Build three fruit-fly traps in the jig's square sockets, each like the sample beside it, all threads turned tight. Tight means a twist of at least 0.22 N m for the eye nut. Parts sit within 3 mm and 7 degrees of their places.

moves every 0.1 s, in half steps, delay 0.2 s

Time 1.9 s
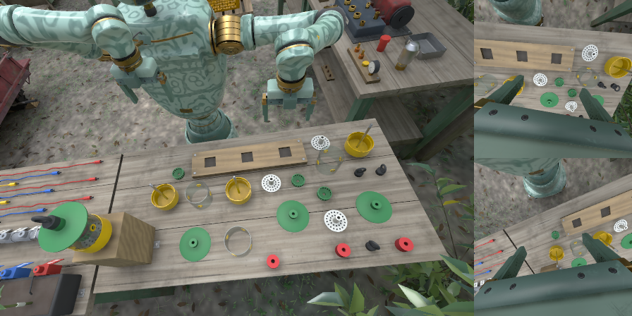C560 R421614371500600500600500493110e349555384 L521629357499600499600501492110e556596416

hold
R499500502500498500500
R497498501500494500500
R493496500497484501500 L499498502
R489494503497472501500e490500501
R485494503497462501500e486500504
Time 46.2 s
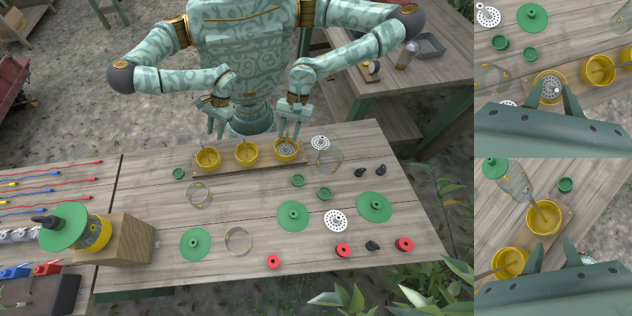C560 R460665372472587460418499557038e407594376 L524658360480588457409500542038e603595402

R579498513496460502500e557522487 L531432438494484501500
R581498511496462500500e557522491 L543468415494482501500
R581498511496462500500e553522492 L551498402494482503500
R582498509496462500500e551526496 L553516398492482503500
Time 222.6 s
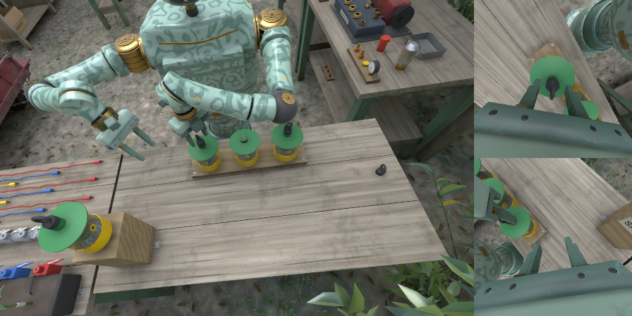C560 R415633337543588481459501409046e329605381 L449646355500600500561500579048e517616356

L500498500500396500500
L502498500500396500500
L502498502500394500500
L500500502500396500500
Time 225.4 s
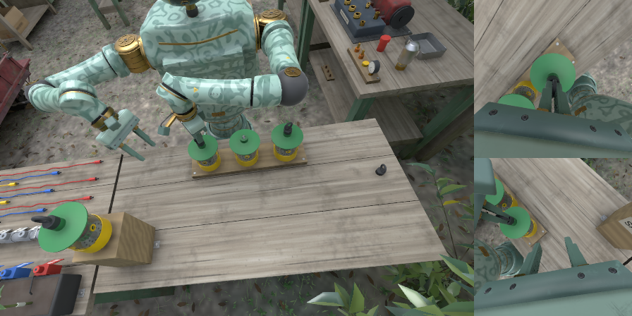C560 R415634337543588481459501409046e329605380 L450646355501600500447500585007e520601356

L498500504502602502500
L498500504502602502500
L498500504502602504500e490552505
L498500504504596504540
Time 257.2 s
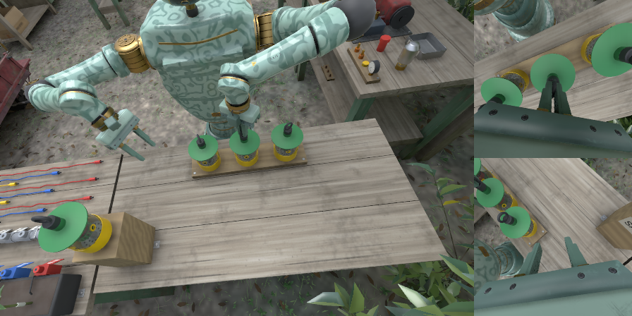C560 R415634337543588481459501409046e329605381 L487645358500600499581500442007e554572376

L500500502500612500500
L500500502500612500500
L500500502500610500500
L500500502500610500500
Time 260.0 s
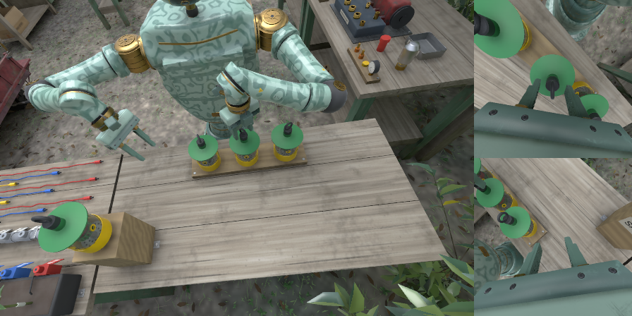C560 R415634337543588481459501409046e329605380 L487646358499600500582500557048e552621367

L500498502500388500500
L500500502500386500500
L500500500500388500500
L500498500500386500500
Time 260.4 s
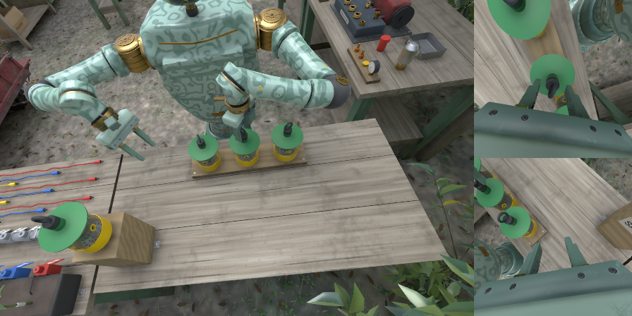C560 R415634337543588481459501409046e329605381 L487646358500600500541500591048e554616367

L500498500500388500500e512460505
L500498500500388498500
L500500500500388498500
L500498502500388500500
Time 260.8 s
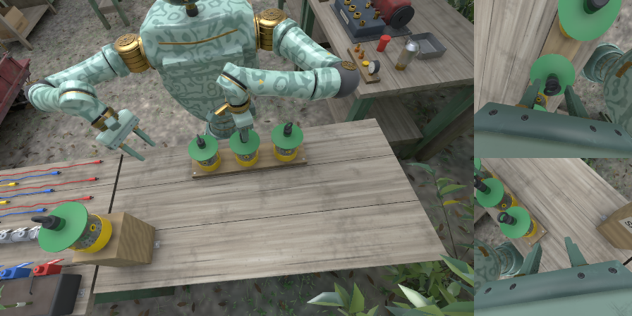C560 R415634337543588481459501409046e329605381 L487646358500600500460500592048e557607368

L502498502498388500500
L502498500500388500500
L500498500500386500500
L500498500500386500500
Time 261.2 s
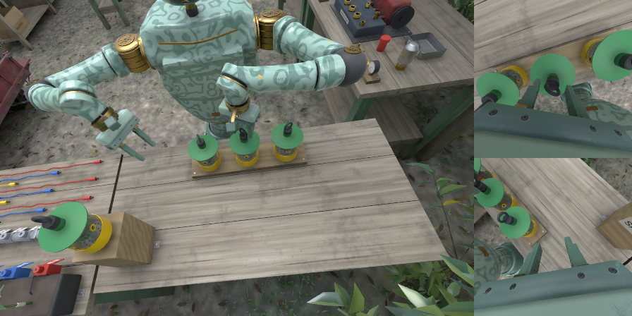C560 R415634337543588481459501409046e329605381 L487646358500600500406500533048e558597369

L500500502500388500500
L500500502500388500500
L500498500500388500500
L500498500500388500500
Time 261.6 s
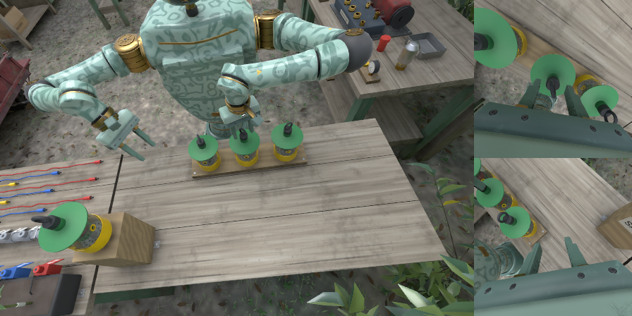C560 R415634337543588481459501409046e329605381 L487646358500600500412500452048e558588371

L502498500500388500500
L502498502500388500500
L500498502500388500500
L500498500502388500500
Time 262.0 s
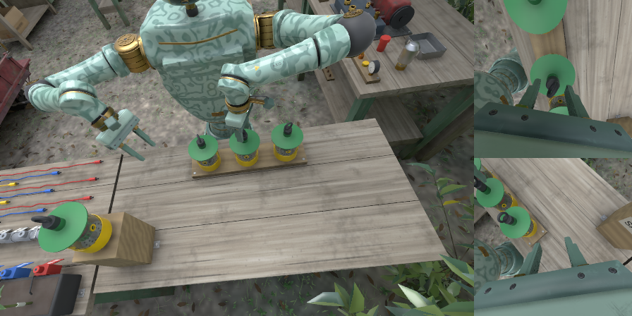C560 R415634337543588481459501409046e329605381 L487646358500600500477500403048e556578374

L500498500502386500500
L500498502500388500500
L500498502500388500500
L500500500500388500500
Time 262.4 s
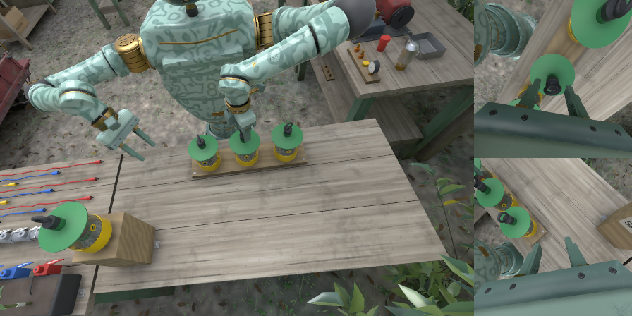C560 R415634337543588481459501409046e329605381 L487646358500600500556500417048e553569376

L502500500500386500500
L502498500500386500500e481470514
L500498502500388500500e493490505
L500498500500394500460e496496502
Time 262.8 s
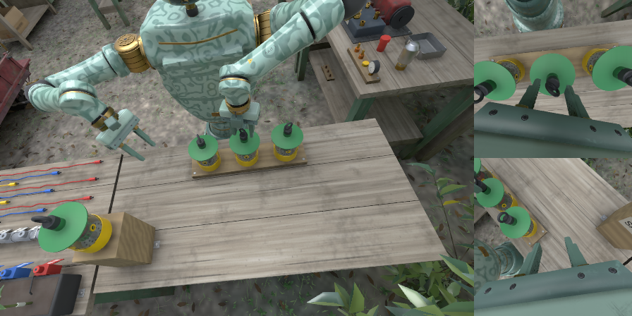C560 R415634337543588481459501409046e329605381 L487646358500600500599500486048e548560380

L500500500500430500460
L500498502500468500467
hold
hold
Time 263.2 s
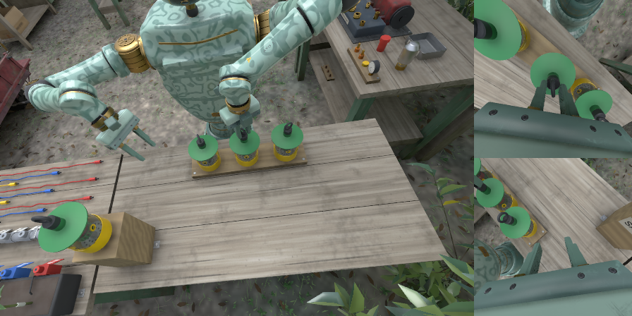C560 R415634337543588481459501409046e329605381 L487646358500600500584500554010e546557381

hold
L500500502500500500497
L500500502500500500505
hold
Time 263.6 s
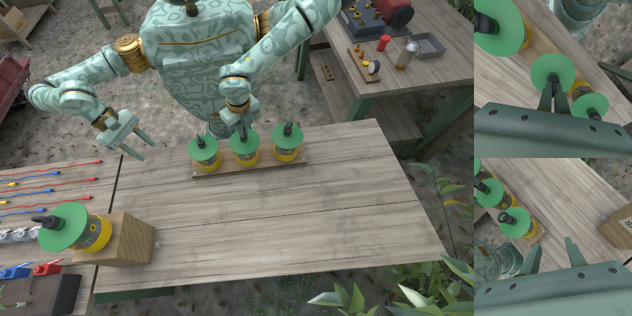C560 R415634337543588481459501409046e329605381 L487646358500600500582500557007e546557382

hold
L500500502500546500500
L500500502500592500500
L500500500500612500500
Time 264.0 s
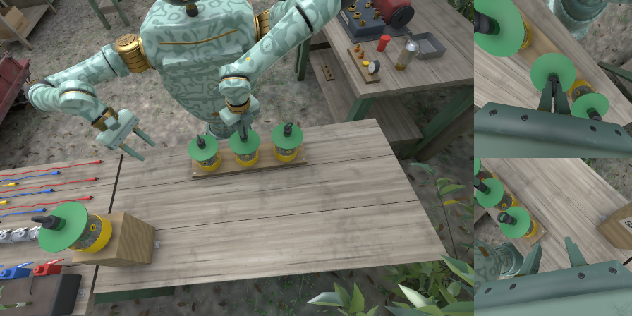C560 R415634337543588481459501409046e329605381 L487646358500600500582500557007e546557382

L500500500502614500500
L500500502502612500500
L500500502500612500500
L500500502500614500500
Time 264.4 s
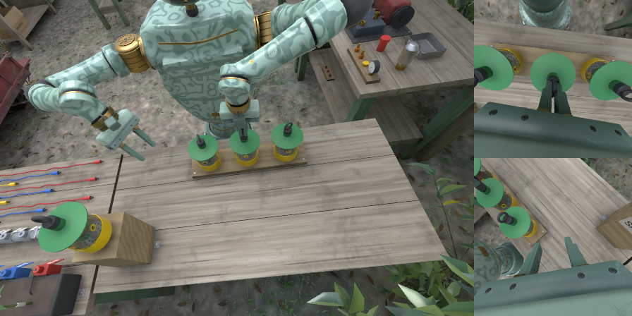C560 R415634337543588481459501409046e329605381 L487646358500600500599500487007e552566378

L500500502500614500500
L500500502500612500500
L500500502500612500500
L500500502500614500500
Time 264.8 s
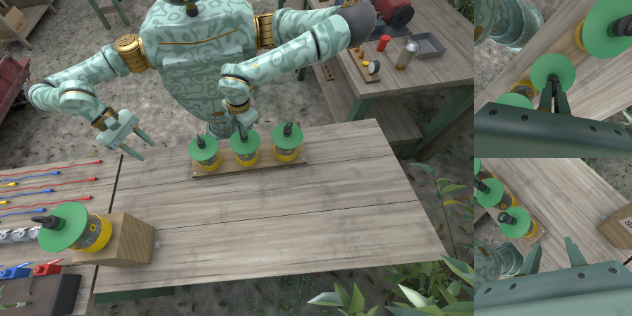C560 R415634337543588481459501409046e329605381 L487646358499600500557500418007e556576374

L500500502500614498500
L500500502500614500500
L500500502500612500500
L500500502500612500500
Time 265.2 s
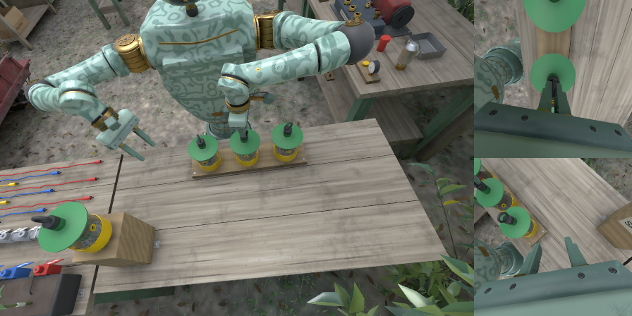C560 R415634337543588481459501409046e329605381 L487646358500600500477500403007e558585372

L500500502500614500500e503548490
L500500502500614500500
L500500502500614500500
L500500502500612502500
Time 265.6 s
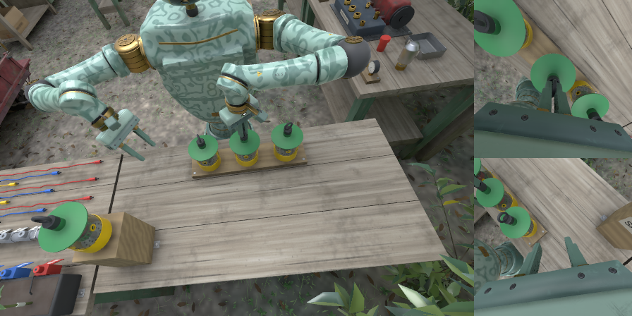C560 R415634337543588481459501409046e329605381 L487646358500600500413500451007e558594370

L500500502500612502500e495550493
L498500502500612500500
L498500502502612500500
L498500502502614502500
